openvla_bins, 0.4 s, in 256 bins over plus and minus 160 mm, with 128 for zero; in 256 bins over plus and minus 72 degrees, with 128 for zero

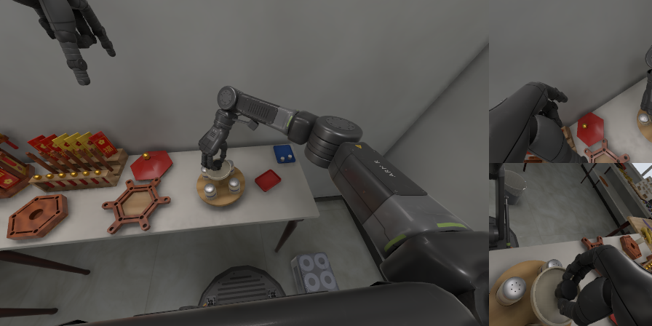R -96 1 623, 0 63 77, -68 57 -47, 24, tips 14 27 124, 24 66 125, 6 66 125, -10 43 56, -22 42 51. L -265 -182 316, 0 63 78, 10 77 -63, 72, tips 15 12 123, 15 -105 124, 6 -43 74, -10 -40 66, -21 -39 60. Base. Head -6 50. Camera 654, 0 -63 -78

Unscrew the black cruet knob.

128 129 128 128 148 152 75 128 117 131 129 134 129 128 134 129 128 128 128 128 128 128 128 128 128 128 128 128 191 128 128 128 128 128 128 128 128 128 128 128 128 128 128 128 128 128 128 128 128
